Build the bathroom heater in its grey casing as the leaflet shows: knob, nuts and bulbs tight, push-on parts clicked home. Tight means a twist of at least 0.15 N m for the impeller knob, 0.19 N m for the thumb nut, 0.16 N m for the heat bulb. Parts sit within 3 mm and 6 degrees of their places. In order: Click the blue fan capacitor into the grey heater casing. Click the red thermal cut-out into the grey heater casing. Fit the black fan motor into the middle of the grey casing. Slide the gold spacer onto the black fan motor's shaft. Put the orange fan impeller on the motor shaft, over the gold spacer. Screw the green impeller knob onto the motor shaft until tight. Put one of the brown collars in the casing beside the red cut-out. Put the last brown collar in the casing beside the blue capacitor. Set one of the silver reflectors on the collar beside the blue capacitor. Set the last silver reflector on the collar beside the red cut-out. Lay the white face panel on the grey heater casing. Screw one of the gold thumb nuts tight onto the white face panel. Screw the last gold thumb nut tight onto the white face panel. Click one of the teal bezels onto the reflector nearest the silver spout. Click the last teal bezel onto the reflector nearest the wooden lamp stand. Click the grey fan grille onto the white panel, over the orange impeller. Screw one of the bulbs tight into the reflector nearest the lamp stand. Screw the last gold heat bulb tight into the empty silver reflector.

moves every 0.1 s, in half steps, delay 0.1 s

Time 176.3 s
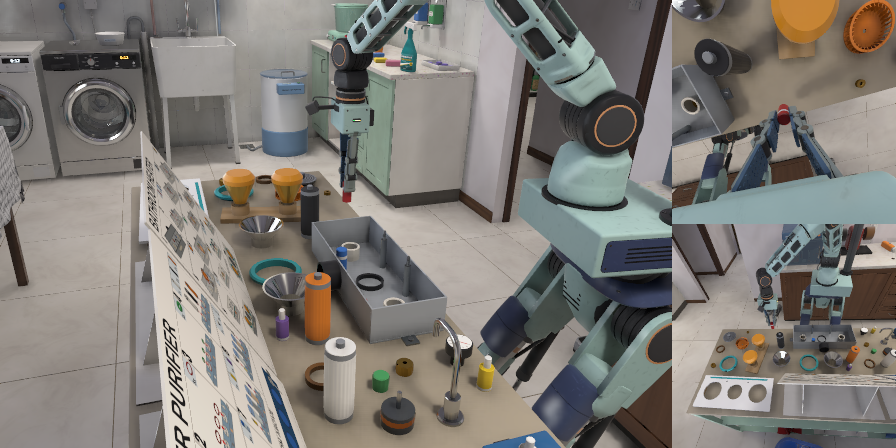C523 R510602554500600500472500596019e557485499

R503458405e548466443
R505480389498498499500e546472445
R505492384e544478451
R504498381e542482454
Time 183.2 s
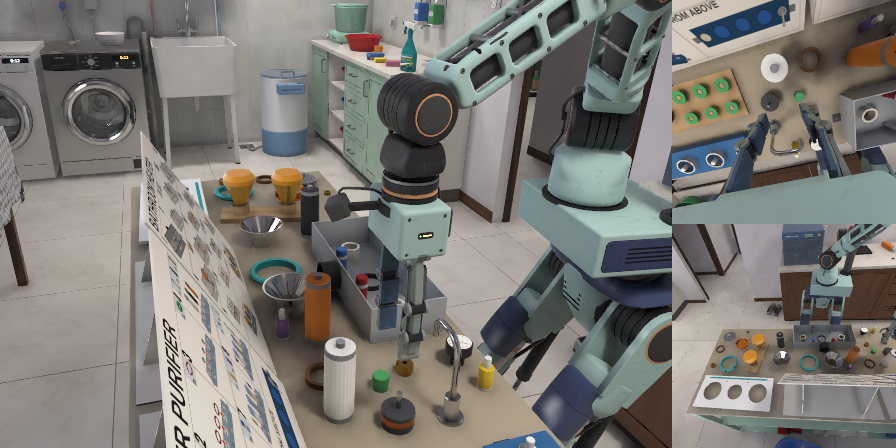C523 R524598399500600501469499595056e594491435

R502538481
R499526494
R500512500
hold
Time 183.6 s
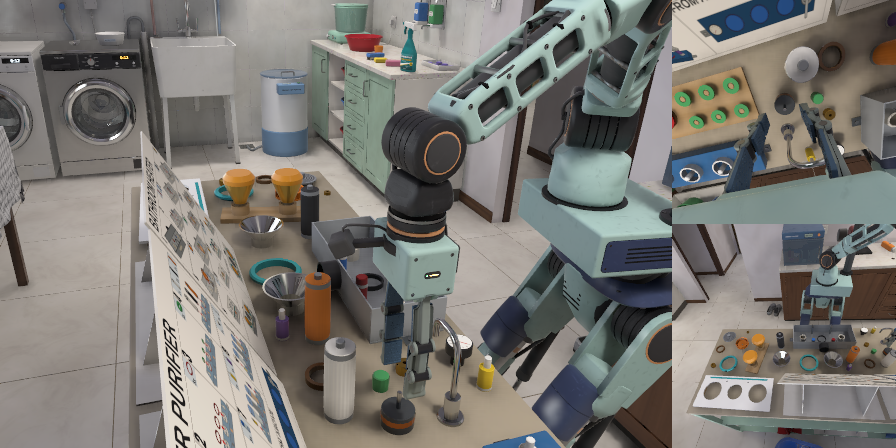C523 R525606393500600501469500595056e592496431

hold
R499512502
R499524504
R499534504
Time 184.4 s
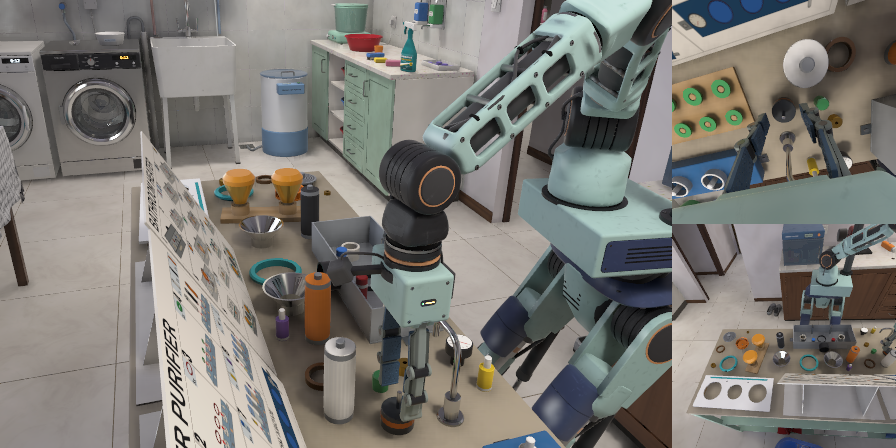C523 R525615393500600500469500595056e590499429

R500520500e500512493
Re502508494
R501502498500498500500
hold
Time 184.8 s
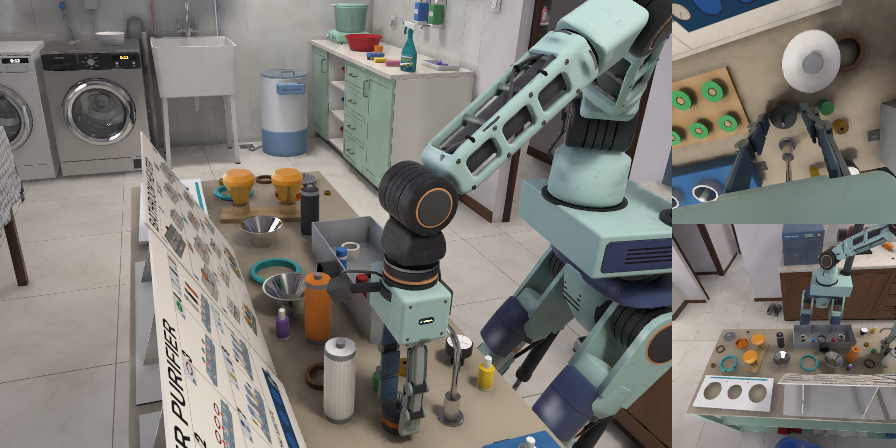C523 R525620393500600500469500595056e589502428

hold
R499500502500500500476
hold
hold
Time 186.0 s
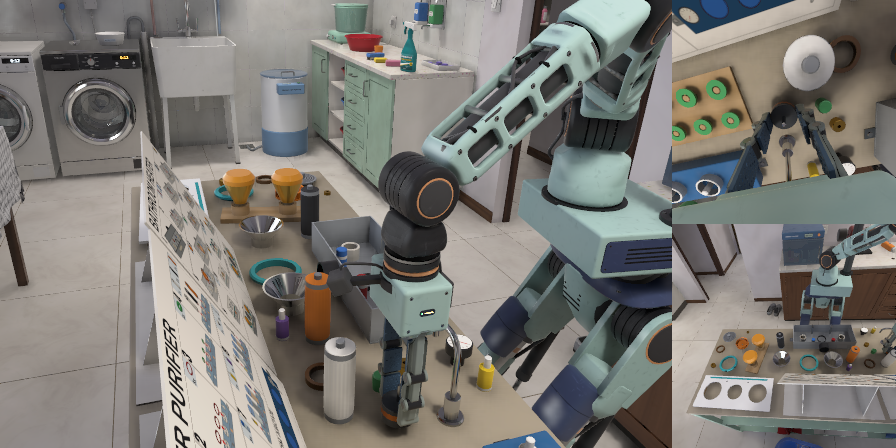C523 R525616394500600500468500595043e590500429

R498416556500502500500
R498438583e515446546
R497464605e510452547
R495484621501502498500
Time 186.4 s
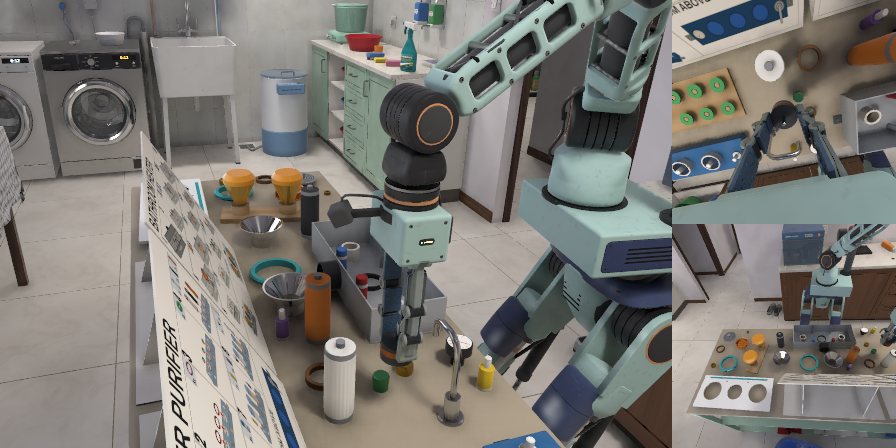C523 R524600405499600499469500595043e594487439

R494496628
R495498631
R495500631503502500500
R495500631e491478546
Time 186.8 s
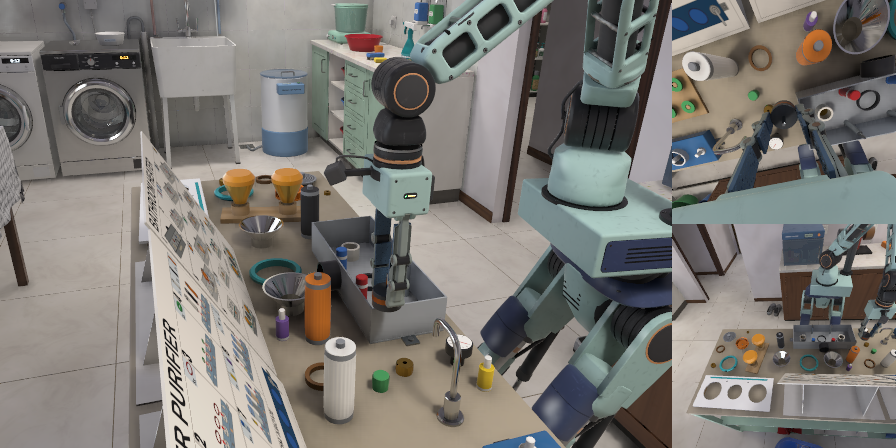C523 R523598433500600499470501595043e593478451

R494498628e490482543
R495498624e488484543
R496502609501502498500
R497510595
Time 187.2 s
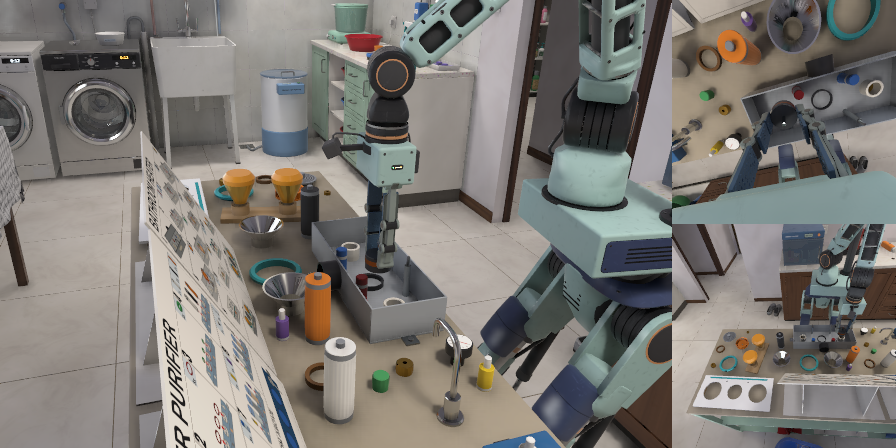C523 R521598460500600499470501596043e591473462

R496526575502502501500
R498542559
R498552536
R498556519
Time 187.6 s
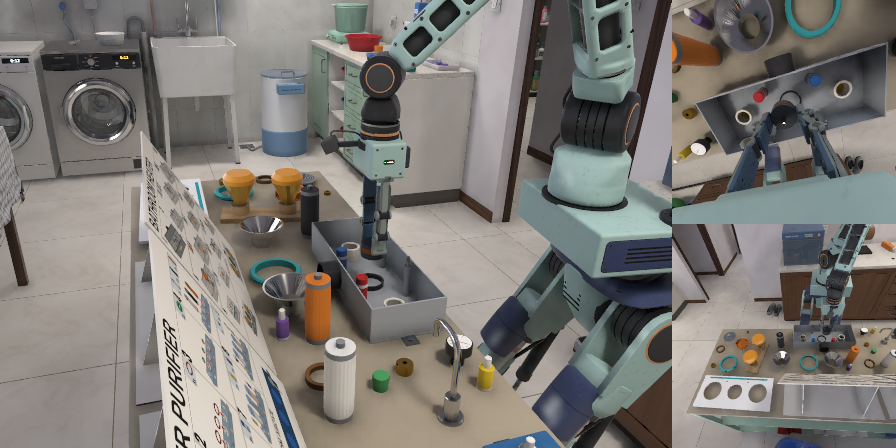C523 R521603478500600499472501596043e584474467

R500542507
R500526503
hold
R500502500
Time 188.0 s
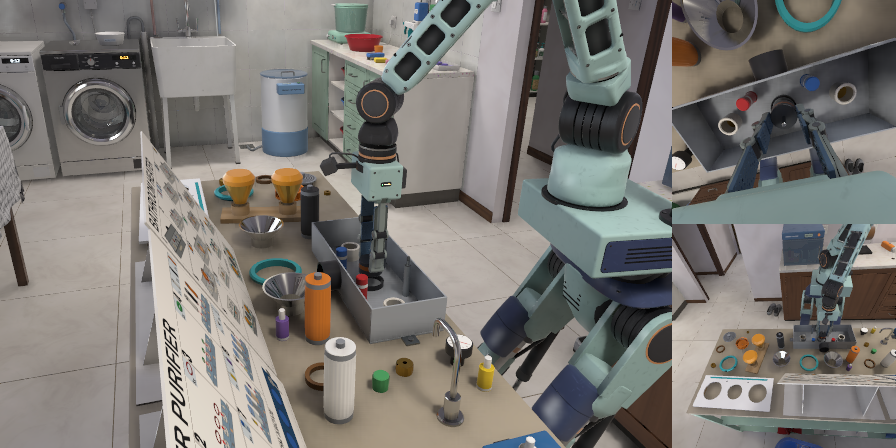C523 R520613481500600500472500596043e577478465

hold
hold
R501508498
R500516497
R498518499e488512489
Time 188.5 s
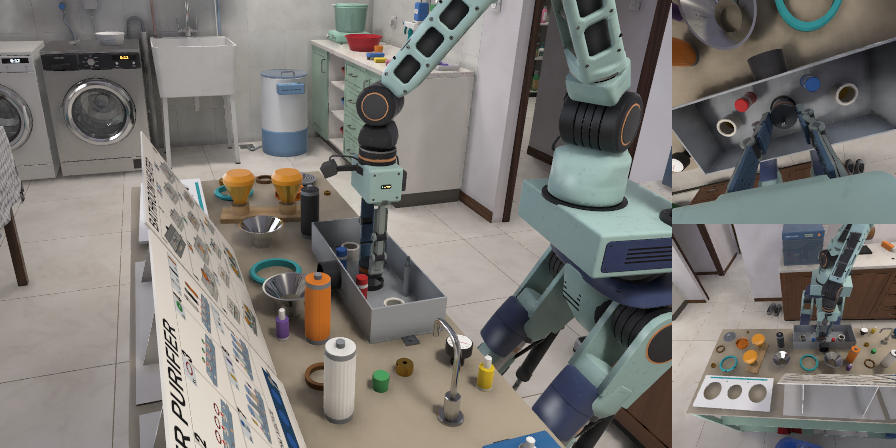C523 R521614480500600500472500596043e577478465

R500514500
R500512500
R500512500
R500508500
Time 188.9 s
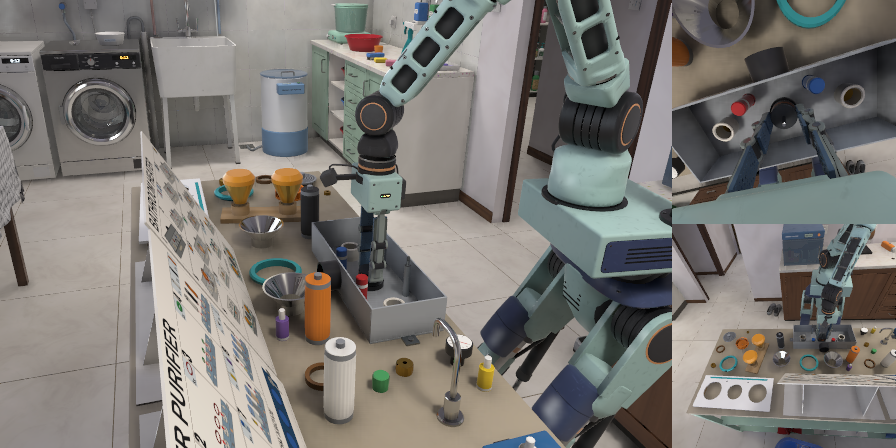C523 R520618480500600500472500596043e574480464

hold
hold
R500508500
R500516500
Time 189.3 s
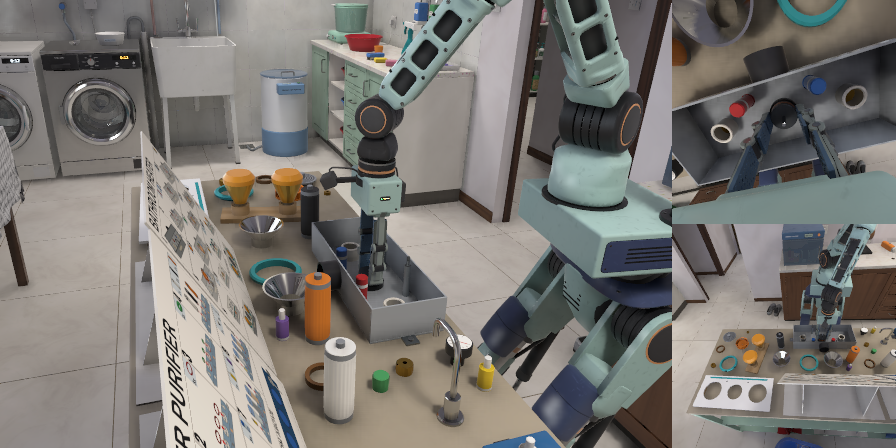C523 R520619480500600500472500596043e574481464

R500522500
R500526500
R500526500
hold
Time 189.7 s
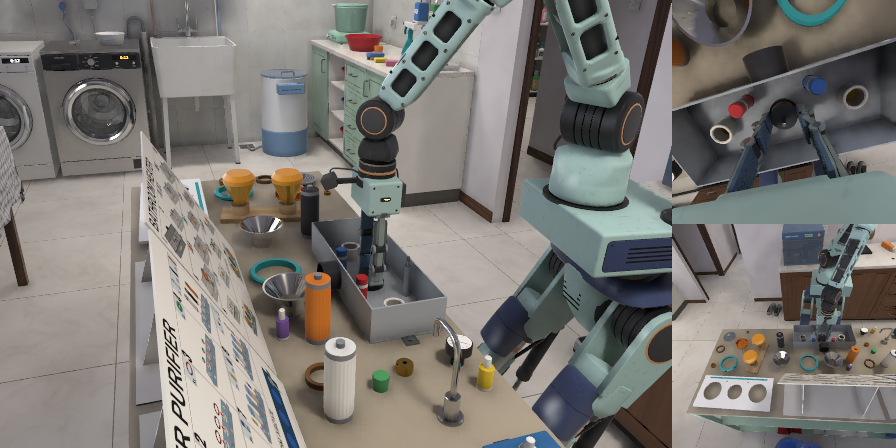C523 R520619480499600499472500596043e573481464

hold
hold
R500508500
R500496500
R500494500
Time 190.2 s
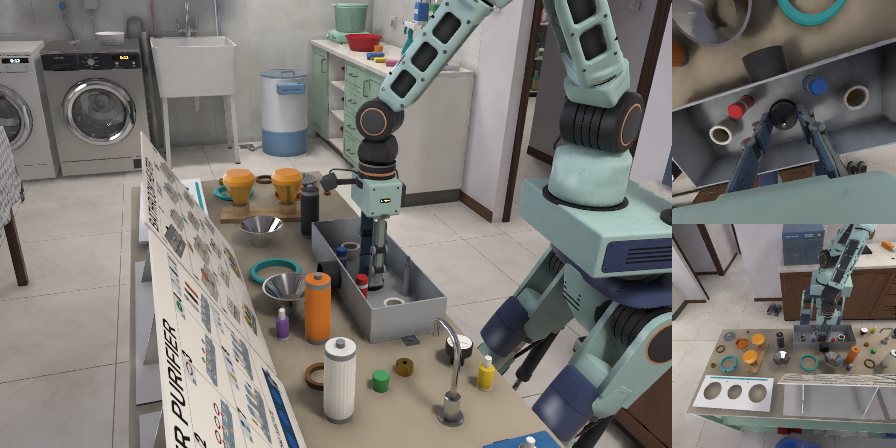C523 R520620480500600500472500596043e573481464

hold
hold
R500496500500498500511
hold
hold
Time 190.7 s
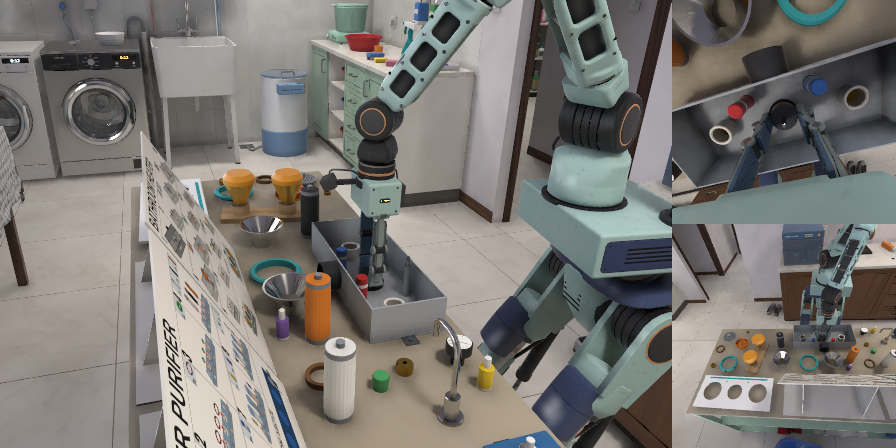C523 R520620480500600500472500596043e573481464

hold
hold
hold
R500488500
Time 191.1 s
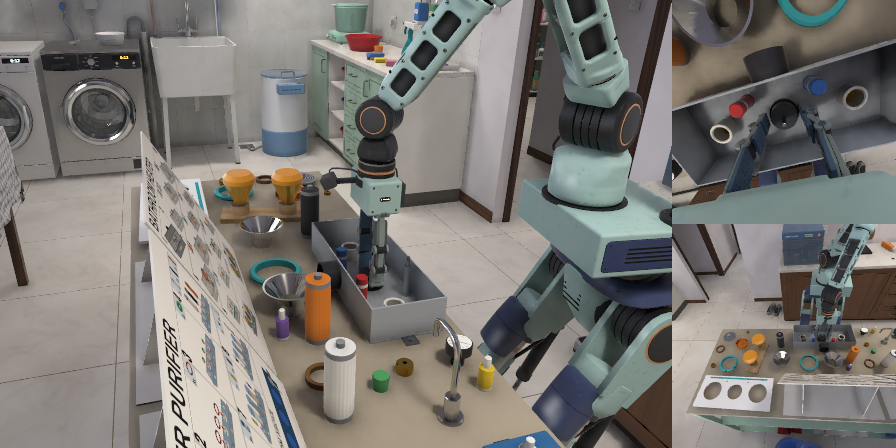C523 R520619480500600500471500596054e573481464

R500472500
R502454501
R503442500
R501442498
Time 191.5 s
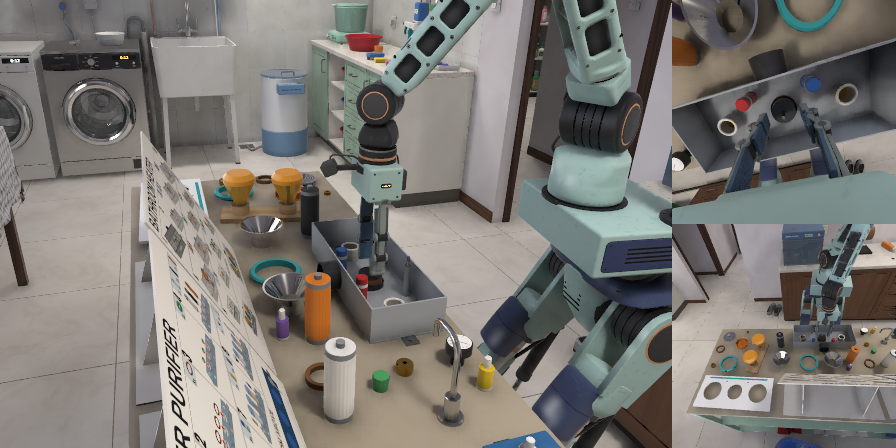C523 R520612480500600500471500596054e577478465

R500452500
R499468502
R500480500
Re503500492
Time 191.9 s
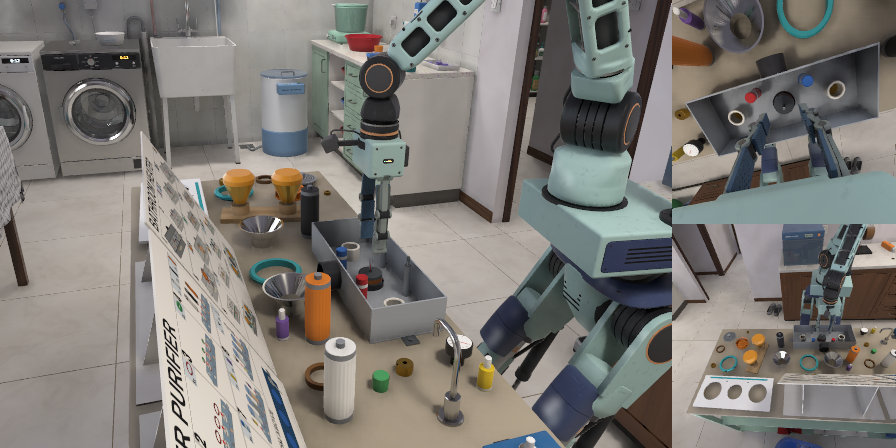C523 R521602480500600500471500596054e584473468

hold
hold
hold
hold
B501496503
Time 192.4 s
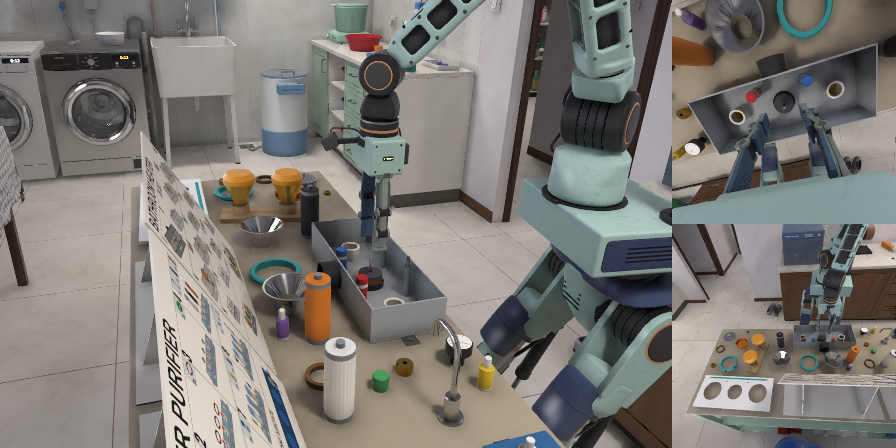C523 R521602480500600500471500596054e585473467

B504489508
R499500502 B507482512
B509476516
B510472520
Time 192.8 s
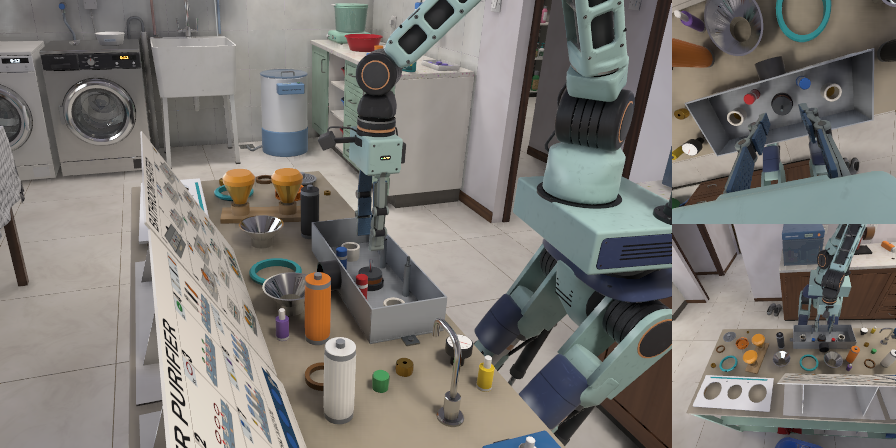C523 R519602482500600500469500595054e583473470

B511469523
B512468523
B511469522
B510472520
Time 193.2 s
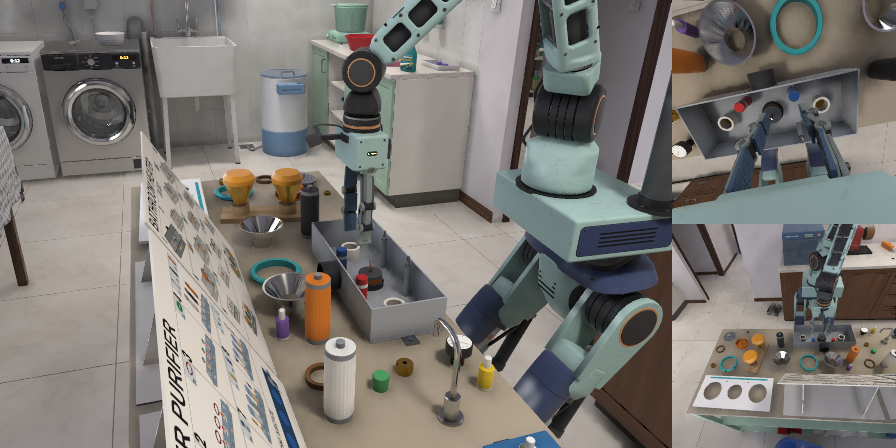C523 R513602487500600500463500593054e578473480

B509476517
B507482513
B504489508
hold
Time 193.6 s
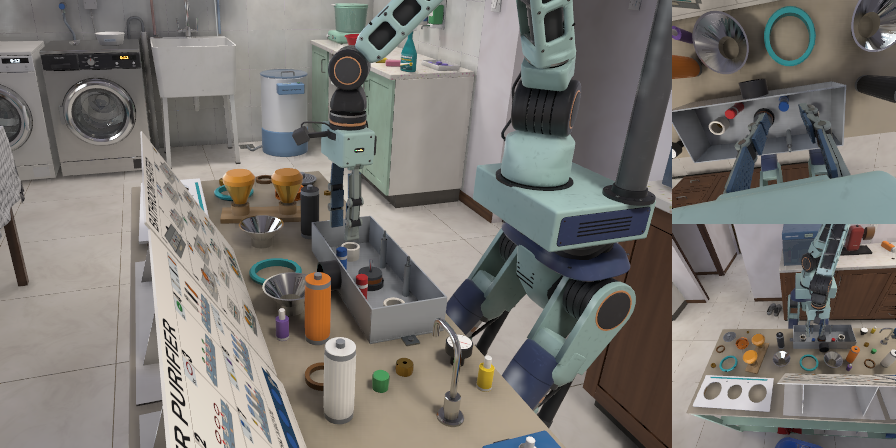C523 R507602491500600500458500591054e573473487

hold
R500498500 B500500500
R500484500
R500468507
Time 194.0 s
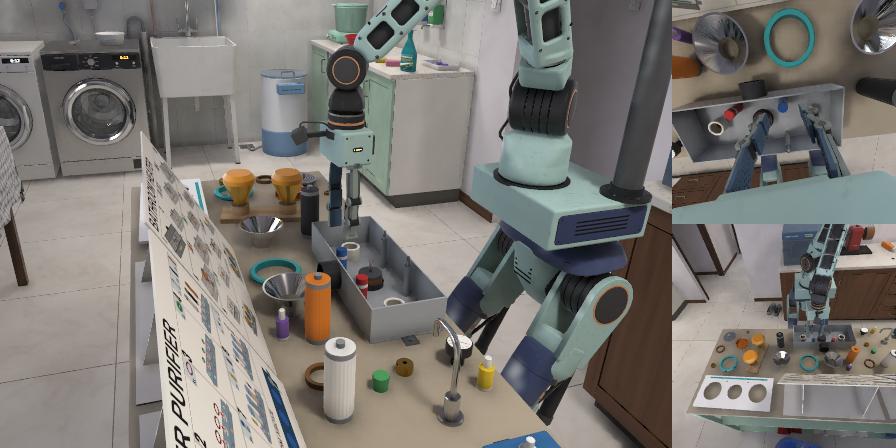C523 R507601491500600500458500591054e573473488

R500452527
R498446553500500500476
R494460585
R493484610
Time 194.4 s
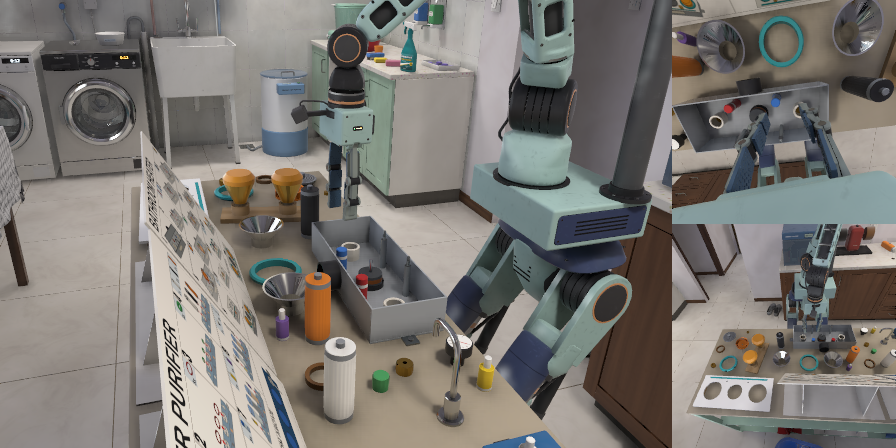C523 R507592497499600499458500591052e577469495

R492498621501498498500
R493502622e468506519
R493500622
R491500623503500500500
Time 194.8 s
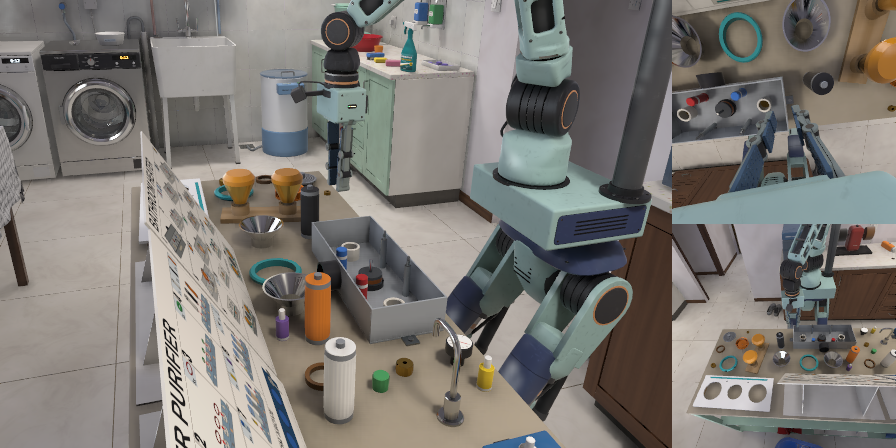C523 R505590523500600499457501590030e573468502

R491500626
R493500622503498500500
R493500622
R492502621e446524535
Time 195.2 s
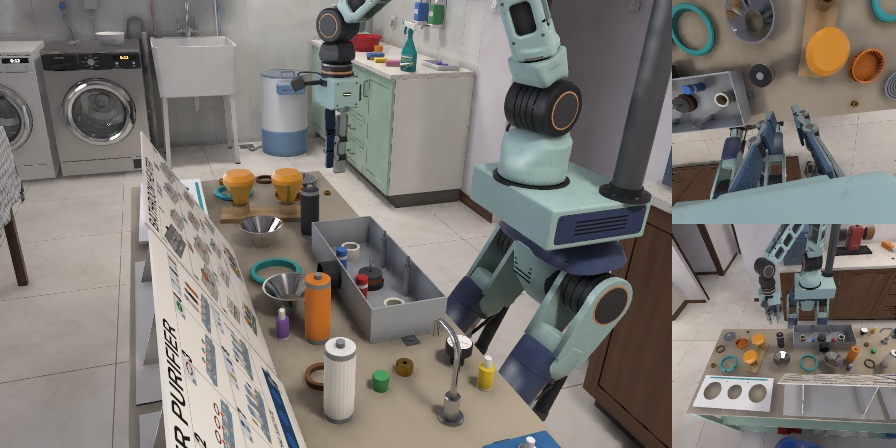C523 R503590550500600499456501590030e563471509

R492502621e446526539
R494504615e448528546
R493514602502498501500
R495526586
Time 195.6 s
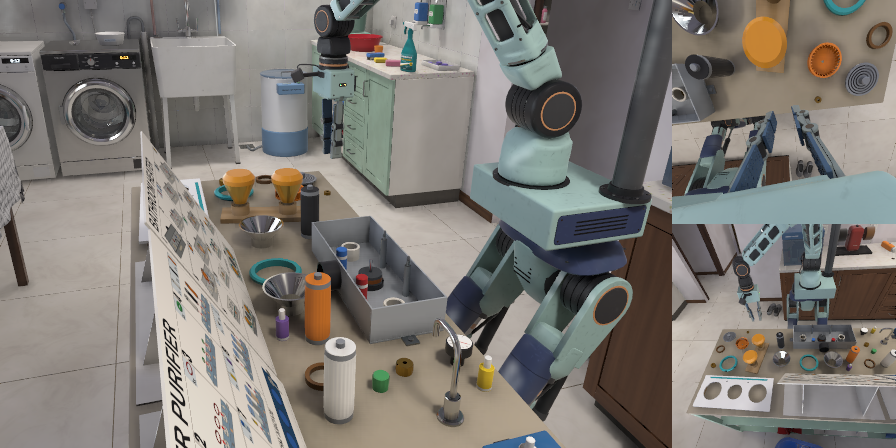C523 R501590576500600499456501590030e551477519

R494540571
R496554559
R496566545
R497574530
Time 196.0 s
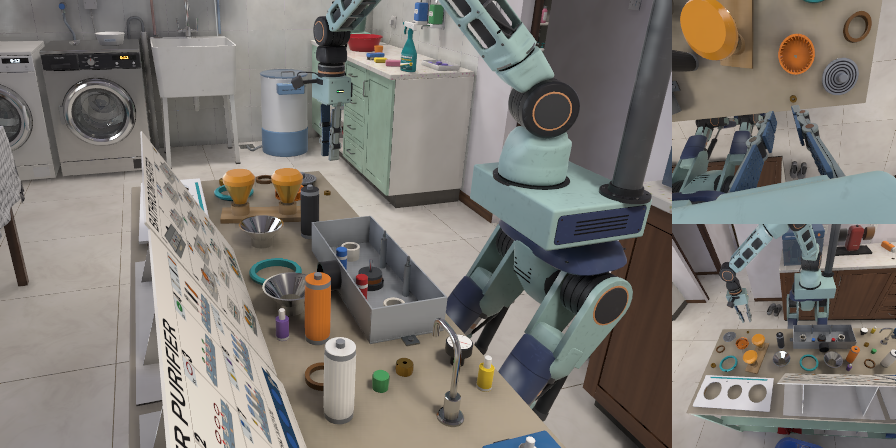C523 R500599592500600499455501589030e541485530

R498570516e468536516
R498558506e474528508
R500542500
R500526500
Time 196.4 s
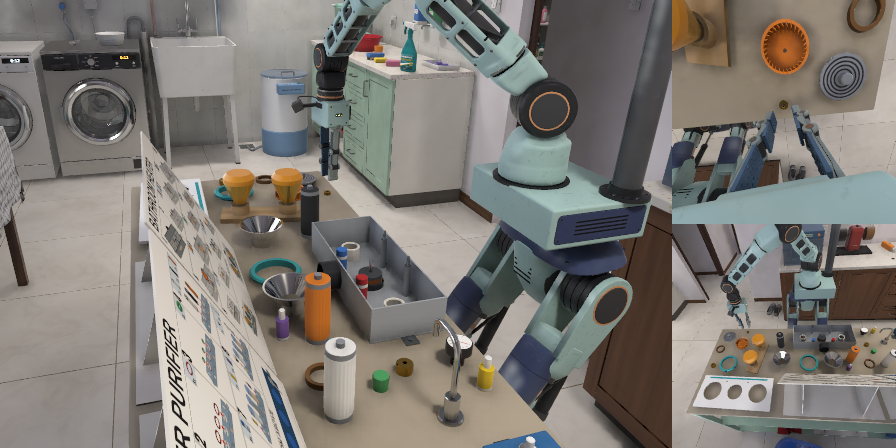C523 R499614597500600499455501589030e534493535

hold
R500502500
hold
hold
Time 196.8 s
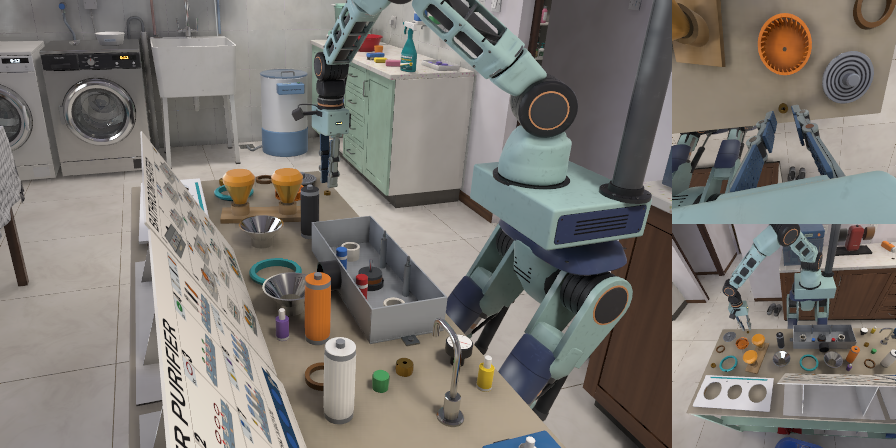C523 R499617597500600500455500589030e533494536

R497508498
R495516496
R494522498
R497524500
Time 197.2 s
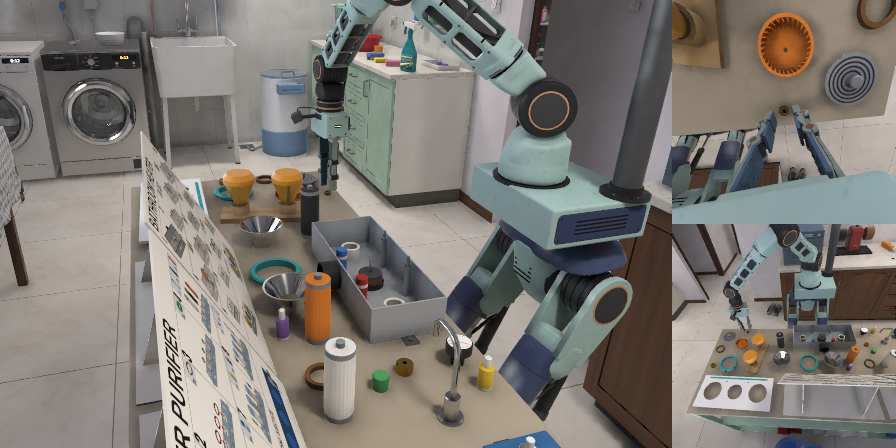C523 R499620596500600500455500589030e532495536

R500520500
R500514500
hold
hold
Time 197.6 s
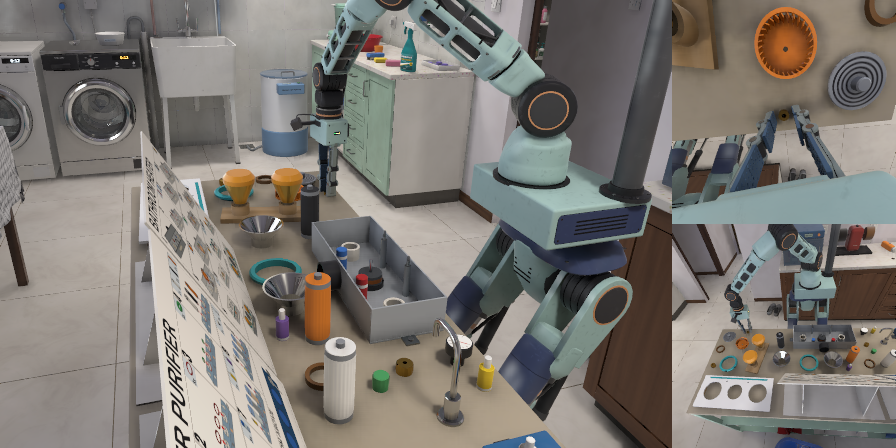C523 R498624596500600500455500589030e531497537

hold
R500500500500500500480
hold
hold
hold
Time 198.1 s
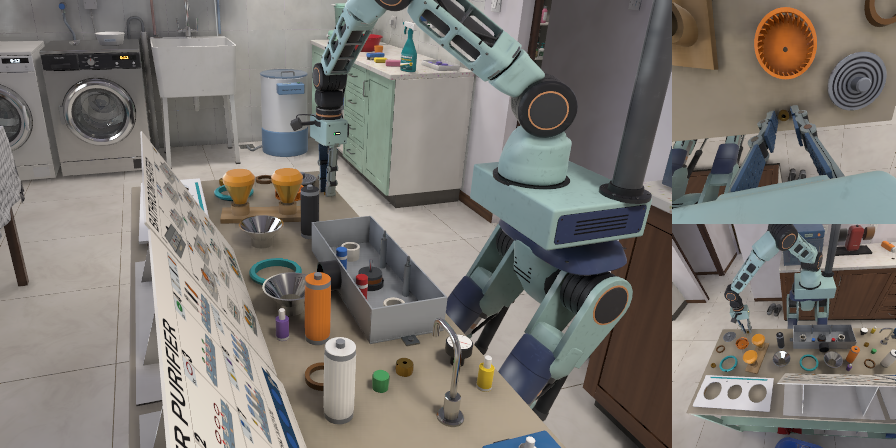C523 R498624597500600500455500589021e530497537

hold
hold
R500498500500500500494
R501484498
R501464498
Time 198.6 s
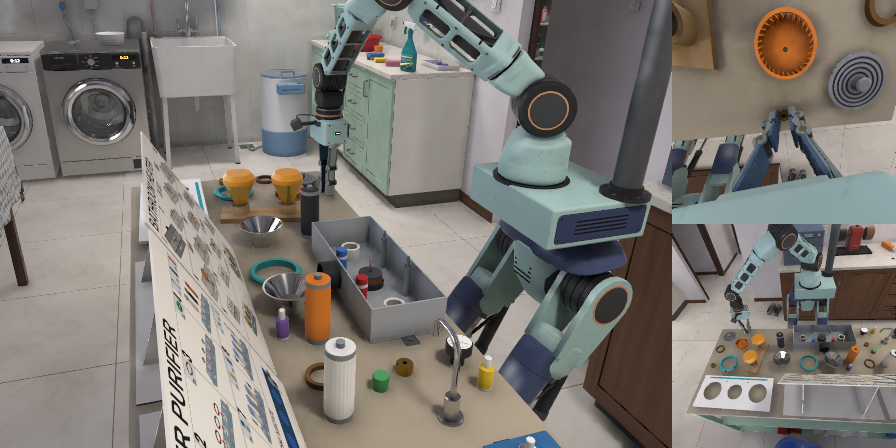C523 R498623597500600500455500589016e531497537

R502436491
R503414480
R510412457e543450450
R514422435
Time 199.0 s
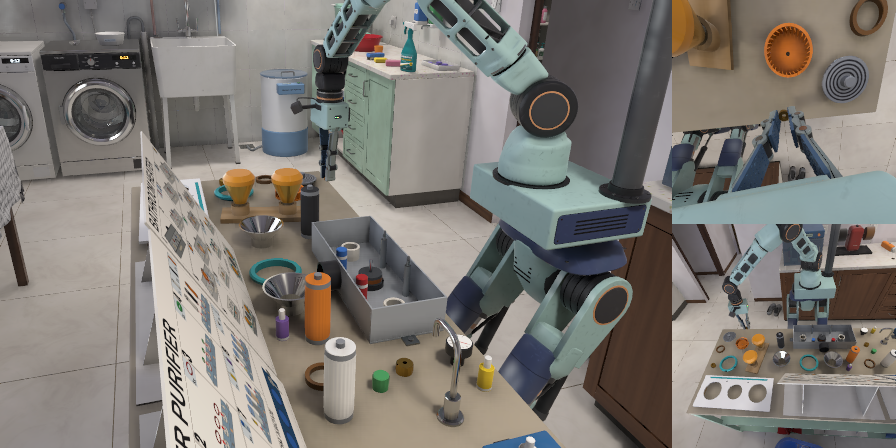C523 R499610594499600500455500589016e536489533

R515446414
R518468396
R520488383
R522498377e556468439
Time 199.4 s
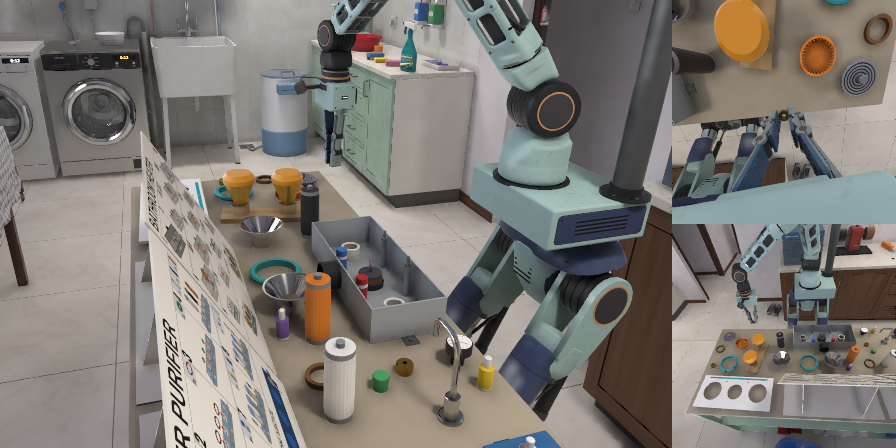C523 R502598576499600500455499589016e549478520

R522500374
R521500376
R522500374498498499500
R523500375
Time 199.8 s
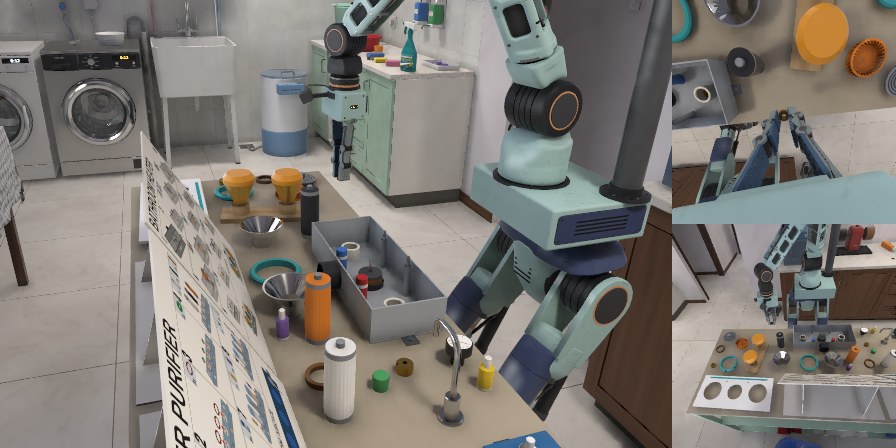C523 R508597546500600501455499589016e566470507

R522500374e553486470
R522502374e547490470
R523500372e544492475
R522500374e538496476
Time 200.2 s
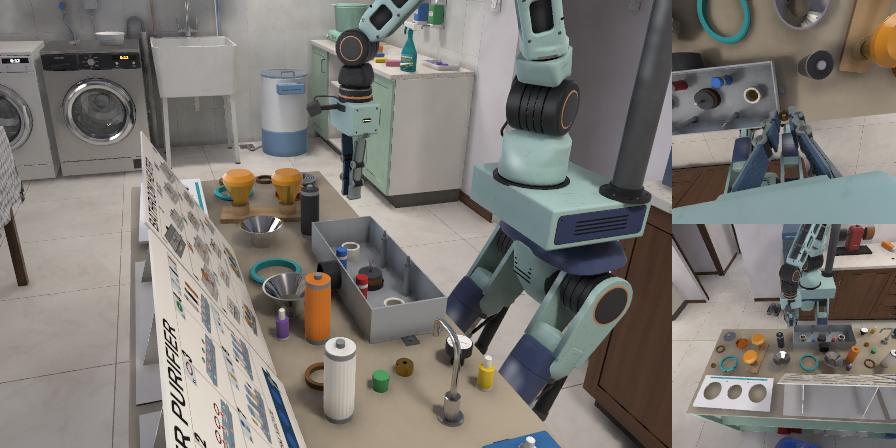C523 R513597522500600501454499589016e575468502

R522500377e532498474
R521500381e528502473
R518502396497500500500e518504473
R513510415e509508472
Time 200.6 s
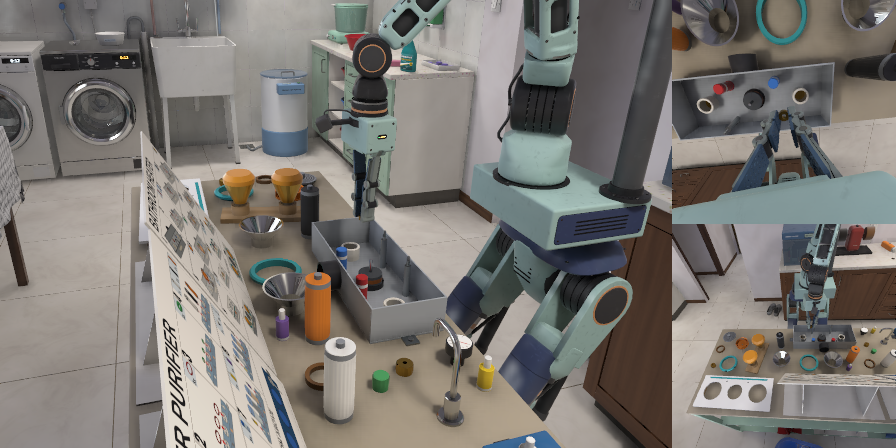C523 R518597495500600502454499589016e582468495

R510526440e495514466
R506540462e484518465
R503536482e482514474
R501526496e487510488
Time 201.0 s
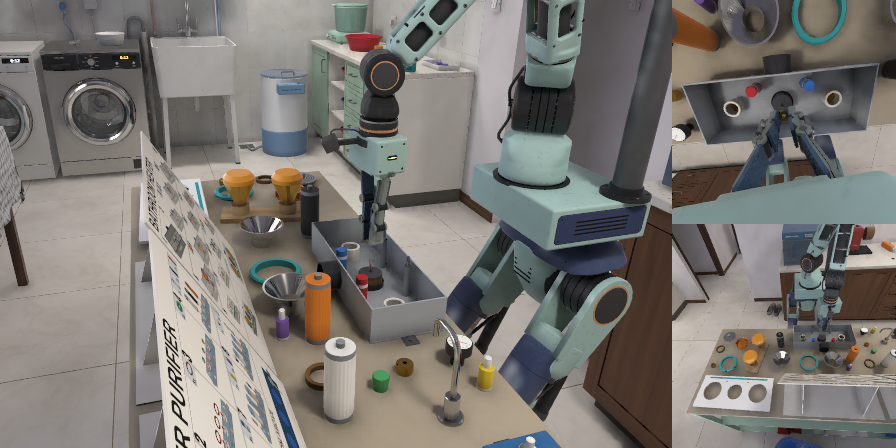C523 R521603481500600501454499589016e582471488

Re492504497
hold
R499500502
hold
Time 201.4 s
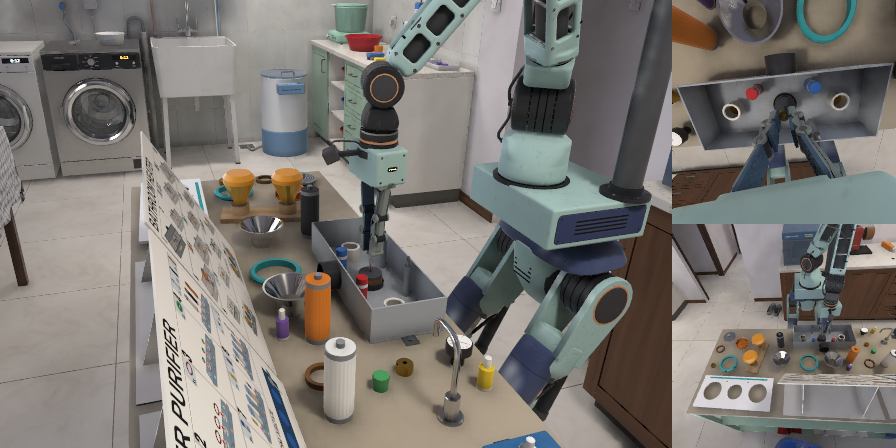C523 R521606480500600500454500589016e580472486

hold
R502508501
R500516503
R500518503
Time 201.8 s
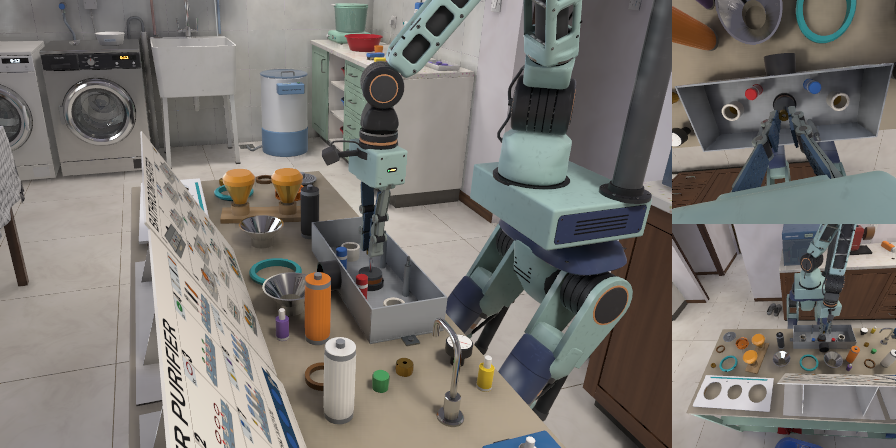C523 R521607480500600500454500589016e580472485

R500516500
R500518500
R500520500
R500522500
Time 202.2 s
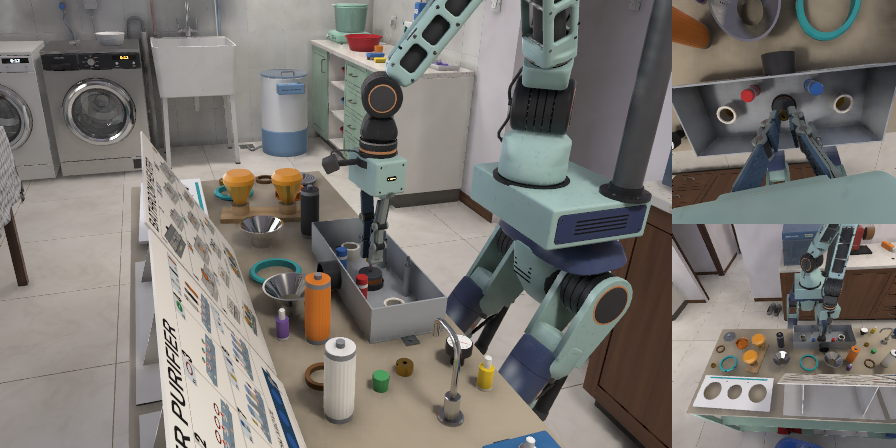C523 R521611481500600500454500589016e576474483

R500522500
R500518500
R500514500
hold
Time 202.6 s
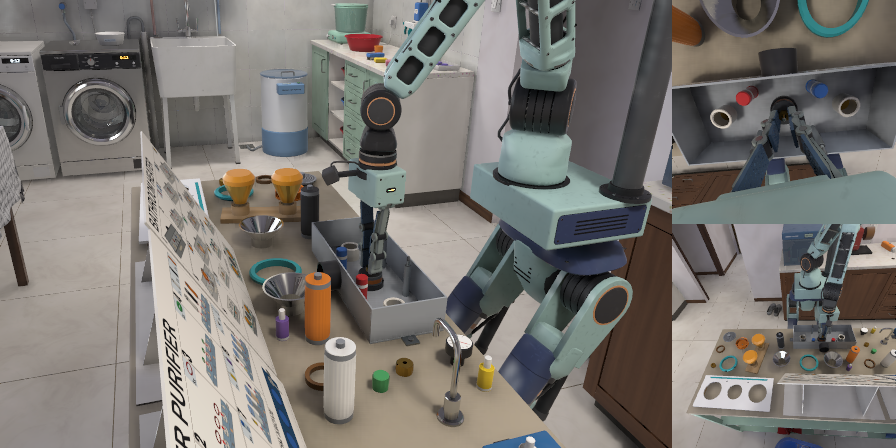C523 R521615481500600501454499589016e574476482

hold
R500502500498500499512
hold
hold
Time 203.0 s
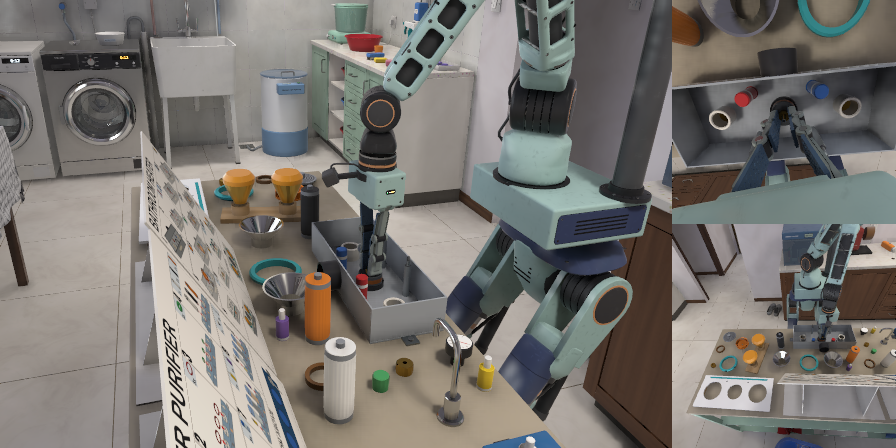C523 R521616481500600500454500589019e573476482

hold
hold
hold
R500484500
R500462500
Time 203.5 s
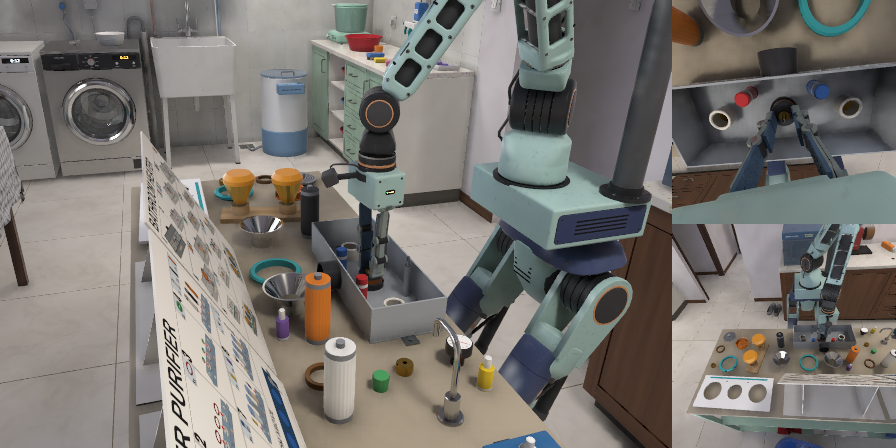C523 R521616481500600500454500589028e573476482

R498430506e546472529
R495408514
R491404528
R482408547503502500540
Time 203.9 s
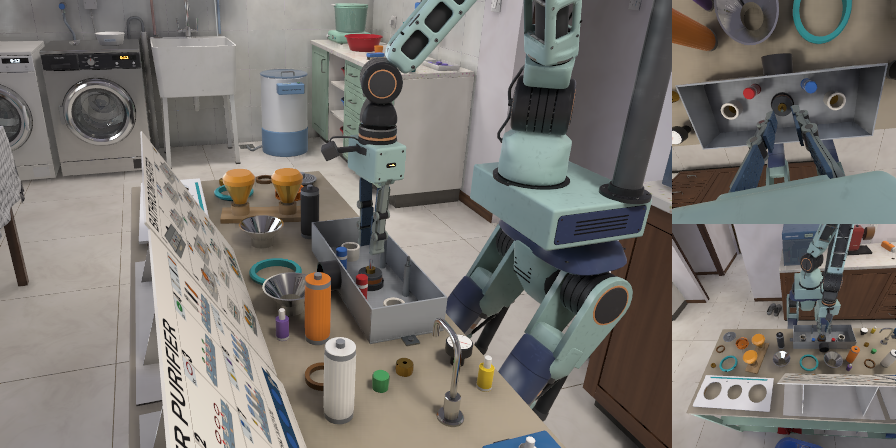C523 R520602482500600499454500589028e582470489

R474422568503502500540
R467442585501502498540
R459464604501502498540
R455480616501502498539e470506503
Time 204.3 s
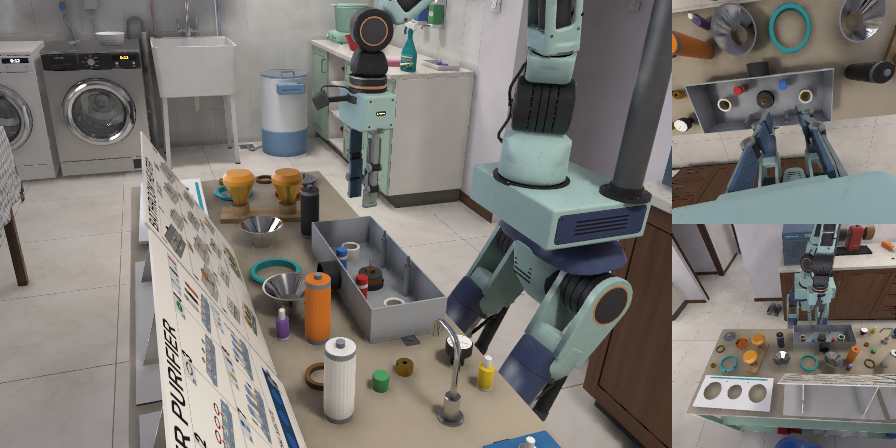C523 R513584498500600499455500589056e585465504

R453492620e456512489
R452498621502502501500e443516490
R453500622
R453500622503502500500
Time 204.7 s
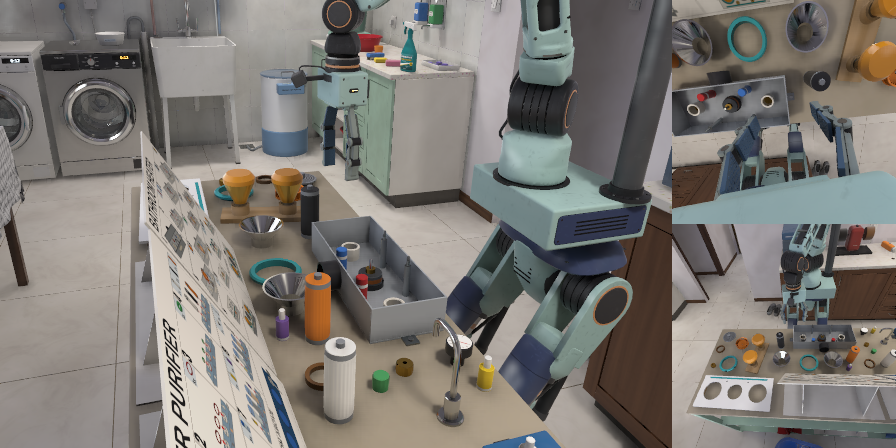C523 R504582521500600499456501590089e577467503

R453500622
R453500620503502502500
R453500622e423536530
R453500622502502501500e420544537
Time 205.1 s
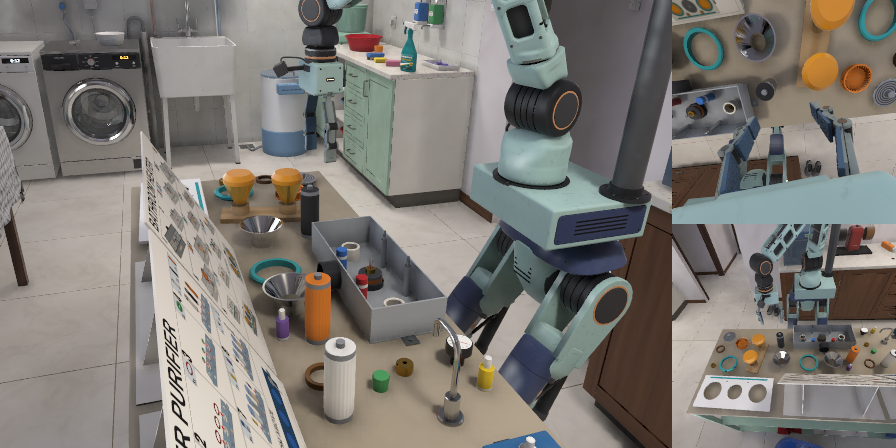C523 R494582548501600499457501590089e560473506

R454504615502504501500e427544548
R457510610e434546555
R464522595
R467534580
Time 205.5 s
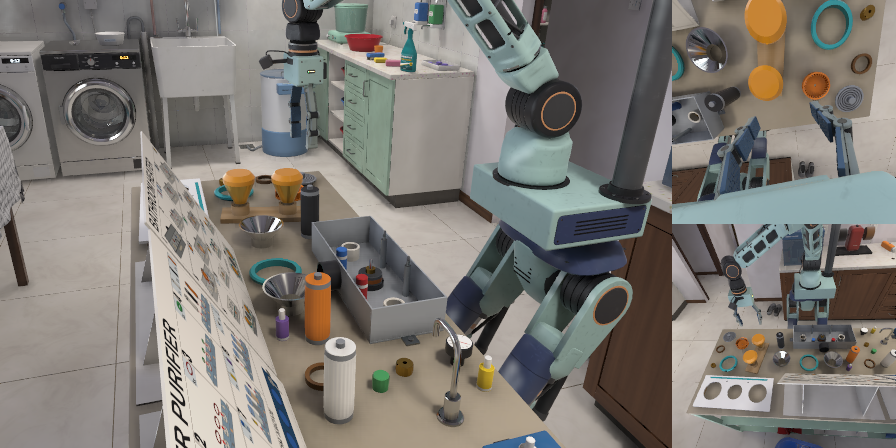C523 R483583574501600499459501591089e542484517

R472548564502502501500
R476564555
R483576540
R488580526
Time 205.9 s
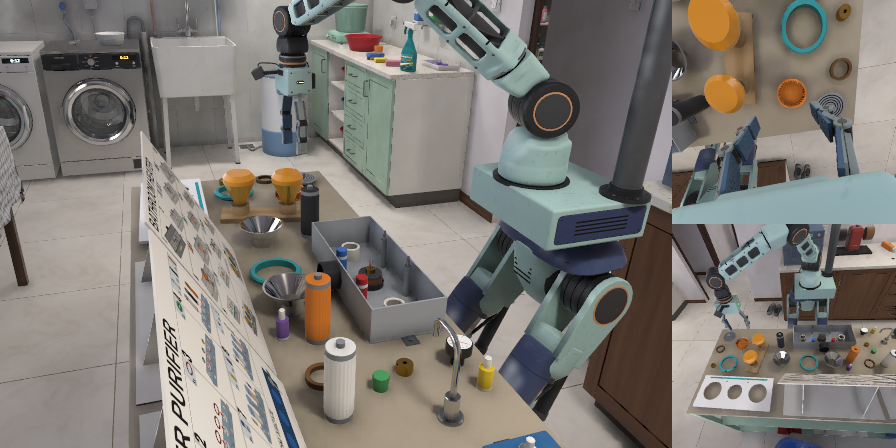C523 R477594589501600499460501592089e532494528

R493576512e473538510
R496566505
R497548500
R500528500
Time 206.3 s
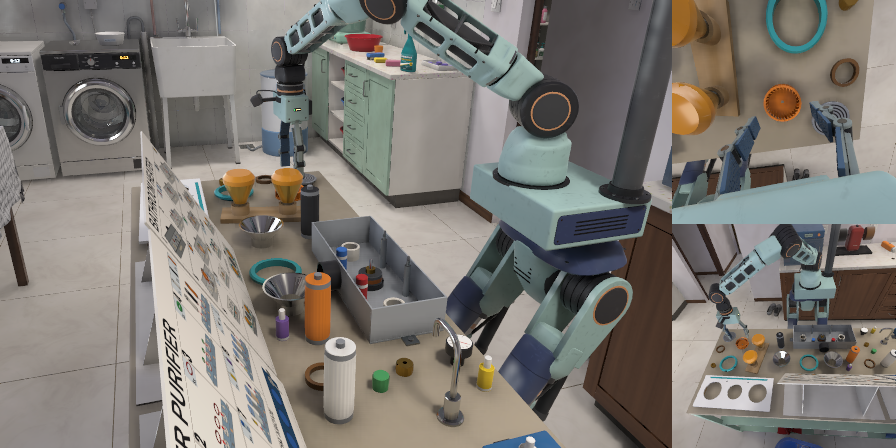C523 R475610593501600499460501592089e526503532

R500512500
hold
hold
hold
